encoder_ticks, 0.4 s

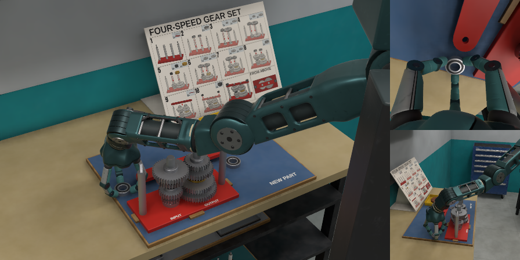R joints -69 47 35 -35 -59 -119, 333 520 26, 0 0 -100, -94 -35 0, 35, tips 0 -26 151, 22 13 151, -22 13 151. Torso joints 758. Base. Camera -778 336 989, 82 0 -58, 2 -100 2
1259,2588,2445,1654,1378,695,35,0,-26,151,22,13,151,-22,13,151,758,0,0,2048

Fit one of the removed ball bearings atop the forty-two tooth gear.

1258,2539,2636,1691,1258,610,20,0,-14,146,6,4,143,-5,3,143,758,0,0,2048
